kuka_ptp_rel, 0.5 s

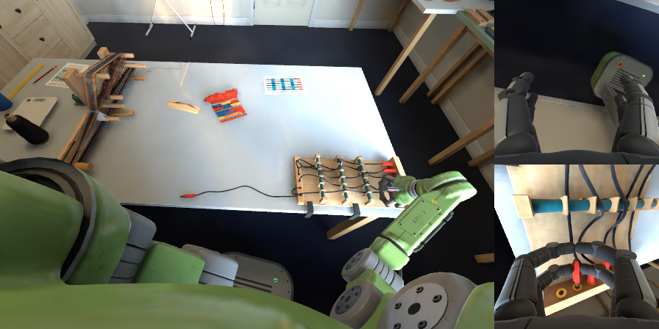R joints 36 1 28 80 158 115 99, 512 -424 767, 37 6 -93, 91 18 37, 0, tips 19 -8 130, 18 5 130, -18 12 131, -18 -12 131. L joints 87 -41 73 83 116 153 140, 95 498 821, 0 0 -100, 37 -93 0, 126, tips 18 74 147, 18 -74 147, -18 -74 147, -18 74 147. Torso joints 643. Base. Camera 97 15 1474, 50 12 -86, 23 -97 0

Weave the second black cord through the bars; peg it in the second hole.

R: PTP_REL {A1 0.50, A2 0.83, A3 -0.19, A4 -0.81, A5 0.05, A6 -0.08, A7 -0.03}
